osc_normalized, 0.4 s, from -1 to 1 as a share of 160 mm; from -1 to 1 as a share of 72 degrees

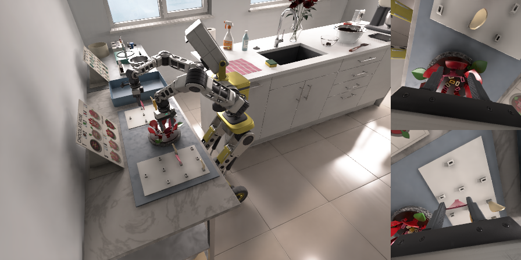R 487 -309 140, 0 0 -100, -20 -98 0, 49. L 390 19 127, 0 4 -100, 99 15 0, 58. Base. Camera 569 965 895, -27 -71 -65, -92 39 -5

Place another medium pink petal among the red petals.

[-0.189, 0.391, 0.166, -0.010, 0.002, -0.405, 0.19, 0.036, 0.420, 0.009, -0.010, 0.017, -0.437, -0.13, 0.000, 0.000, 0.000]
